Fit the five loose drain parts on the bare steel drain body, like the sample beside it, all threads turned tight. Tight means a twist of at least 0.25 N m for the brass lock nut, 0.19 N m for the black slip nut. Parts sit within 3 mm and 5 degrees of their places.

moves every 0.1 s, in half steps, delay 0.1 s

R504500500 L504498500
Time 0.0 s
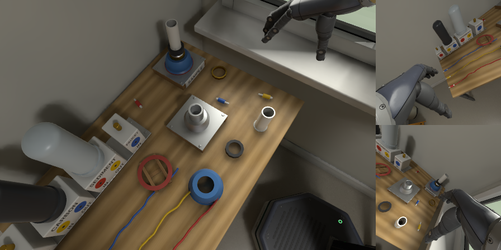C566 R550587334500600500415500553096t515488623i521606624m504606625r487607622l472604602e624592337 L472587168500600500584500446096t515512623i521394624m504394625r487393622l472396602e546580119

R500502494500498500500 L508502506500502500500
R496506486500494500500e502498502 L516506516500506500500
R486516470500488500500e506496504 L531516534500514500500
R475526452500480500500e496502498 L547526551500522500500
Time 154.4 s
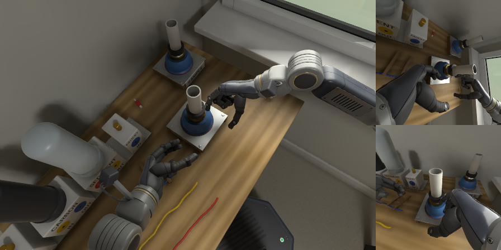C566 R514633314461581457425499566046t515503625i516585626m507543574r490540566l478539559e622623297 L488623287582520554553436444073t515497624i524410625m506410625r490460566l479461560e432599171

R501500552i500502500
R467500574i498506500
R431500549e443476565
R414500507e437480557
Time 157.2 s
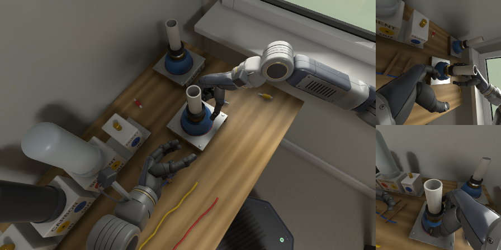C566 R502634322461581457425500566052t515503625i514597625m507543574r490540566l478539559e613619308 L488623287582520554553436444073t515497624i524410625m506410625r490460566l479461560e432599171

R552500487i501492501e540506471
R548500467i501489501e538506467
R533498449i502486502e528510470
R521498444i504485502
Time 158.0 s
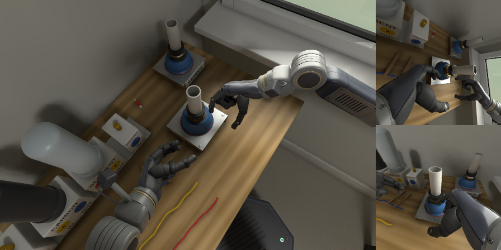C566 R514634319461581456425500566045t515503625i517584625m507543574r490540566l478539559e622621299 L488623286582520554553436444073t515497624i524410625m506410625r490460566l479461560e432599171

R431500549e443474567
R414498509e435482555
R442498477
R487498464
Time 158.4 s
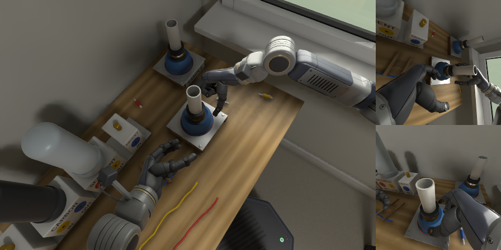C566 R500634326462581456424500565048t515503625i515590626m507543574r490540566l478539559e613618310 L488623287582520554553436444073t515497624i524410625m506410625r490460566l479461560e432599171

R528500476
R550500493
R554500487i501492501
R546498467i502489502e538510467
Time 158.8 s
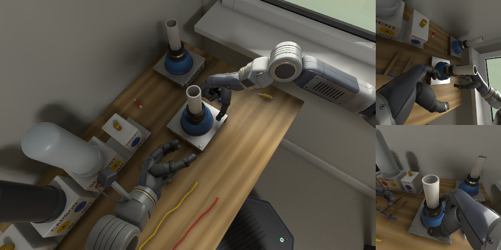C566 R507634322461581457425499567053t515503625i513599624m507543574r490540566l478539559e618620304 L488623287582520554553436444073t515497624i524410625m506410625r490460566l479461560e432599171

R531498450i503487502e528510472
R519500444i504486502e520510474
R519500464i506485502
R522500504
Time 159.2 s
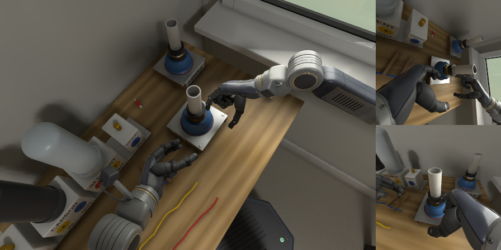C566 R514634315461581457425499567046t515503625i516585626m507543574r490540566l478539559e623622298 L488623287582520554553436444073t515497624i524410625m506410625r490460566l479461560e432599171

R501502552i500503500
R465502575i498506500
R429500549i498506500e441476567
R414498509e437480557
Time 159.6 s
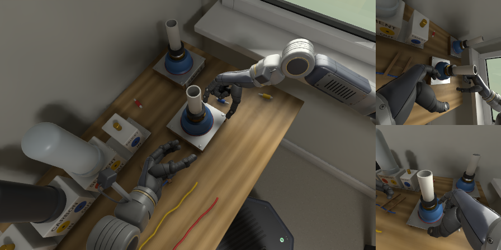C566 R507634326462581456424500565048t515503625i515589626m507543574r490540566l478539559e617618307 L488623287582520554553436444073t515497624i524410625m506410625r490460566l479461560e432599171

R444498477
R487498462
R528498476
R550498493i501499500
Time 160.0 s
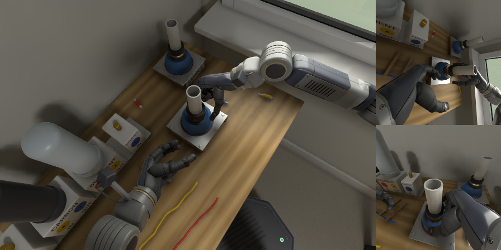C566 R501634322462581456425500566052t515503625i514597625m507543574r490540566l478539559e614619308 L487623287582520554553436444073t515497624i524410625m506410625r490460566l479461560e432599171

R554500487i501493501
R546498467i502489501e538510467
R531498450i503487501e530510470
R521500442i504486502e520510474
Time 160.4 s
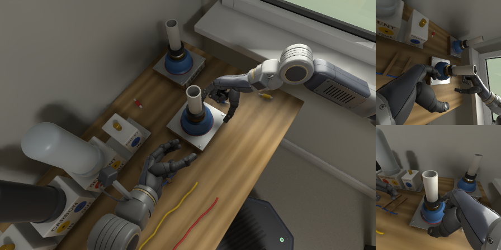C566 R512634319461582458426499568052t515503625i511597624m507543574r490540566l478539559e622621301 L488623287582520554553436444073t515497624i524410625m506410625r490460566l479461560e432599171

R521500464i506486502
R522500508i504493501
R499500554i500503500
R465500575i498506500
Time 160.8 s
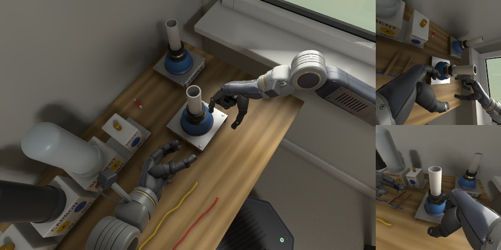C566 R514634320461581456425500566045t515503625i517584626m507543574r490540566l478539559e623621300 L488623286582520554553436444073t515497624i524410625m506410625r490460566l479461560e432599171

R431500547i498506500e443476563
R414498507i499503500e437482555
R442498479e458496527
R486498468e492506500
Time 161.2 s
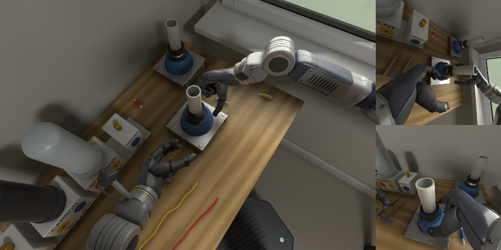C566 R499634325462581456424500565048t515503625i515590626m507543574r490540566l478539559e612617311 L487623287582520554553436444073t515497624i524410625m506410625r490460566l479461560e432599171

R528500480e522508482
R552500495
R558500487
R551500465i501491501
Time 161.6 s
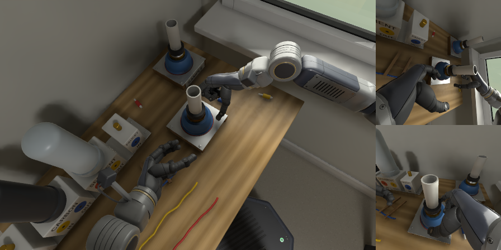C566 R507634323461581457425500566052t515503625i513598624m507543574r490540566l478539559e618619305 L488623287582520554553436444073t515497624i524410625m506410625r490460566l479461560e432599171

R535500445i502489501
R521500442i503489501
R517500466i505489501e518500484
R520500512i503496501
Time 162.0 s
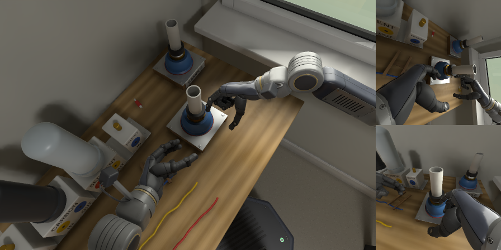C566 R514634314461581457425499566046t515503625i515586625m507543574r490540566l478539559e624622298 L488623287582520554553436444073t515497624i524410625m506410625r490460566l479461560e432599171

R499500556i500502500
R465500575i499505500
R429500547e441478565
R412498509e435482557
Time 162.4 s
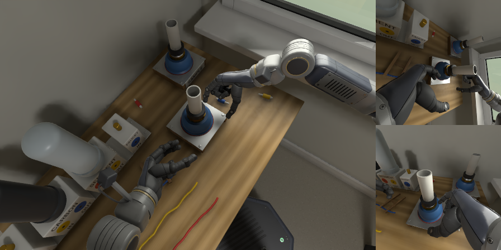C566 R507634326462581456424500565048t515503625i515590625m507543574r490540566l478539559e617618307 L488623287582520554553436444073t515497624i524410625m506410625r490460566l479461560e432599171

R440498493
hold
hold
R504498498
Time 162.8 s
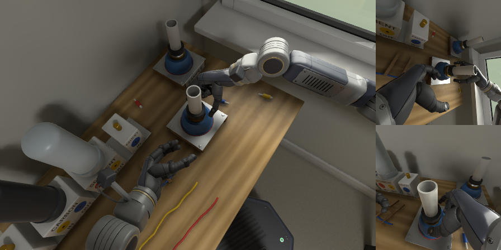C566 R499634326462581456425500566048t515503625i515590625m507543574r490540566l478539559e612617311 L488623287582520554553436444073t515497624i524410625m506410625r490460566l479461560e432599171

Rt500503500i500496500
R494500492t500511500i500488500
R490500486t500511500i500488500
R488500484t500510500i500488500
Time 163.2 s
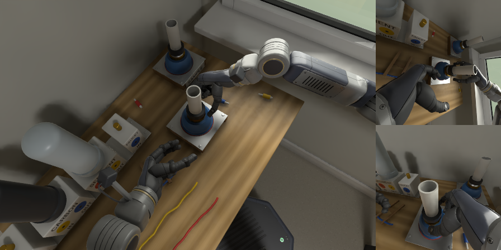C566 R498634325462581456425500566035t515512625i515581625m507543574r490540566l478539559e611617311 L488623287582520554553436444073t515497624i524410625m506410625r490460566l479461560e432599171

R488498484t500509500i500501500
Rt501501500i501496500
R496500490t503511499i502486499m500500498r500501498l501500499
Rt505520497i503475496m500500497r500500497l501500497
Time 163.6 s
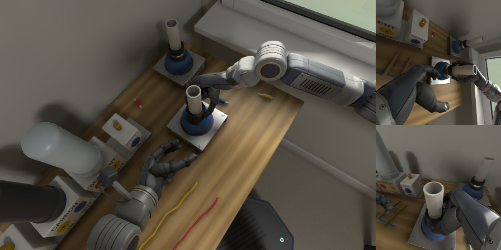C566 R497634324462581456425500566034t513513625i514581626m507544573r490540565l479539559e610617312 L488623287582520554553436444073t515497624i524410625m506410625r490460566l479461560e432599171

Rt504523496i503474495m500500497
R500500492500502500500t504525495i503473494m500500497r500500497
R500500492500516500500m500500497r500500497l500500498
R502500490500528500500m500500497l500501498
